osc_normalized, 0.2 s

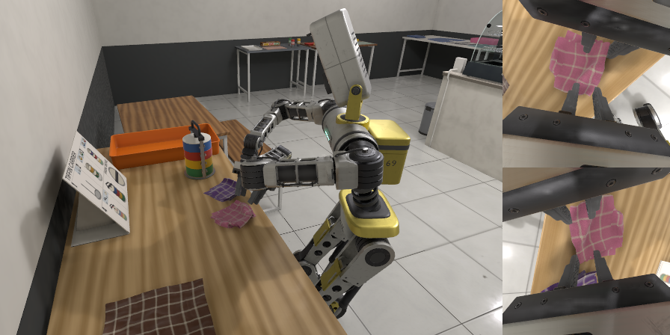R 413 -91 59, 21 45 -87, 53 70 49, 28. L 357 -40 57, 49 22 -85, -53 -70 -48, 26. Base. Camera 312 986 760, 5 -88 -48, -100 -5 0

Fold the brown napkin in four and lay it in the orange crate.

[-0.003, -0.005, 0.008, -0.011, 0.010, -0.001, 0.49, -0.003, -0.003, 0.005, -0.009, 0.011, -0.001, 0.53, 0.000, 0.000, 0.000]
